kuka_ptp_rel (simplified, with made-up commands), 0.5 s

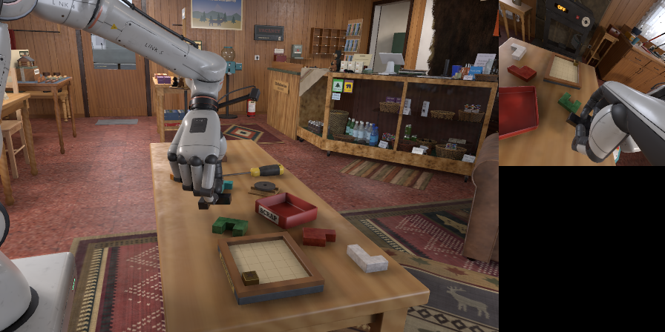R joints -27 10 104 -57 110 115, 480 105 45, 13 3 -99, -45 -89 -9, 5, tips 24 47 155, 25 84 157, 9 62 98, -14 58 87, -31 57 78. Torso joints 330. Base. Camera 307 -614 361, 32 90 -31, 95 -32 3

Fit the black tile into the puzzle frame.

PTP_REL {A1 7.25, A2 -15.10, A3 15.77, A4 -5.30, A5 -18.97, A6 2.55}
GRIP(0.0)
SET_thumb({thumb_x 0.0, thumb_y 3.4, thumb_z -0.9})
SET_index({index_x 0.5, index_y -3.9, index_z -1.7})
SET_middle({middle_x 0.1, middle_y -0.5, middle_z -2.9})
SET_ring({ring_x 0.1, ring_y 0.3, ring_z -1.3})
SET_little({little_x 0.0, little_y 0.0, little_z -1.6})
